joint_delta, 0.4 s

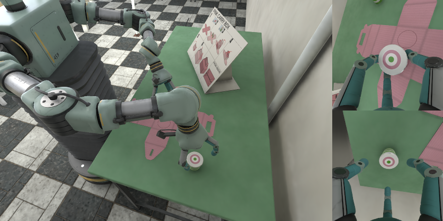R joints 88 32 -90 49 -124 93 109, 695 -344 907, 21 -4 -98, 48 87 7, 97, tips 0 -57 146, 49 28 147, -49 28 147. L joints 76 19 -89 95 -142 59 -81, 583 -73 866, 42 -51 -75, -84 -54 -10, 44, tips 0 50 146, 18 -12 150, -14 -10 149. Torso joints 333. Base. Camera 657 -609 1438, -12 64 -76, 99 12 -6

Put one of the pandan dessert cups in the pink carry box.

R500501500503500501502501t500500500i500500500m500500500 L498495493491499502496485t500492499i498505498m502503498 B500500500
